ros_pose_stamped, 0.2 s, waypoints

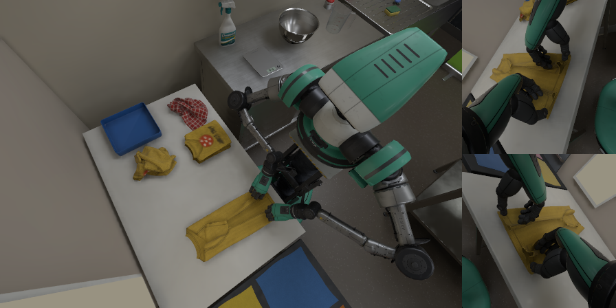R 318 4 838, 1 -1 -100, 86 51 1, 29, tips 15 25 125, 21 69 126, 4 68 125, -12 69 122, -27 71 109. L 317 121 838, -1 0 -100, -75 66 1, 28, tips 15 -25 124, 21 -68 125, 4 -68 125, -12 -69 122, -28 -71 109. Base. Camera 658 155 1916, -28 -34 -90, -83 55 5
right_pose: {position: {x: 0.3179, y: 0.0045, z: 0.8383}, orientation: {x: 0.496, y: 0.868, z: 0.000, w: 0.008}}
right_gripper: {position: 0.0287}
right_thumb: {thumb_x: 0.0148, thumb_y: 0.0249, thumb_z: 0.1245}
right_index: {index_x: 0.0214, index_y: 0.0687, index_z: 0.1256}
right_middle: {middle_x: 0.0040, middle_y: 0.0684, middle_z: 0.1255}
right_ring: {ring_x: -0.0124, ring_y: 0.0690, ring_z: 0.1219}
right_little: {little_x: -0.0273, little_y: 0.0710, little_z: 0.1094}
left_pose: {position: {x: 0.3165, y: 0.1212, z: 0.8375}, orientation: {x: 0.412, y: -0.911, z: -0.002, w: 0.003}}
left_gripper: {position: 0.0284}
left_thumb: {thumb_x: 0.0148, thumb_y: -0.0248, thumb_z: 0.1243}
left_index: {index_x: 0.0210, index_y: -0.0684, index_z: 0.1252}
left_middle: {middle_x: 0.0039, middle_y: -0.0682, middle_z: 0.1253}
left_ring: {ring_x: -0.0125, ring_y: -0.0687, ring_z: 0.1217}
left_little: {little_x: -0.0276, little_y: -0.0710, little_z: 0.1091}
base: {forward: 0.0000, left: 0.0000, turn_left: 0.000}

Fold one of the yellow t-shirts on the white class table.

right_pose: {position: {x: 0.3181, y: 0.0042, z: 0.8351}, orientation: {x: 0.496, y: 0.868, z: -0.002, w: 0.002}}
right_gripper: {position: 0.0177}
right_thumb: {thumb_x: 0.0148, thumb_y: 0.0307, thumb_z: 0.1245}
right_index: {index_x: 0.0214, index_y: 0.0627, index_z: 0.1256}
right_middle: {middle_x: 0.0040, middle_y: 0.0635, middle_z: 0.1254}
right_ring: {ring_x: -0.0124, ring_y: 0.0634, ring_z: 0.1219}
right_little: {little_x: -0.0273, little_y: 0.0661, little_z: 0.1094}
left_pose: {position: {x: 0.3165, y: 0.1217, z: 0.8340}, orientation: {x: 0.411, y: -0.911, z: 0.000, w: 0.003}}
left_gripper: {position: 0.0195}
left_thumb: {thumb_x: 0.0148, thumb_y: -0.0297, thumb_z: 0.1244}
left_index: {index_x: 0.0210, index_y: -0.0644, index_z: 0.1252}
left_middle: {middle_x: 0.0039, middle_y: -0.0633, middle_z: 0.1252}
left_ring: {ring_x: -0.0125, ring_y: -0.0642, ring_z: 0.1217}
left_little: {little_x: -0.0276, little_y: -0.0662, little_z: 0.1090}
base: {forward: -0.0003, left: 0.0000, turn_left: 0.000}
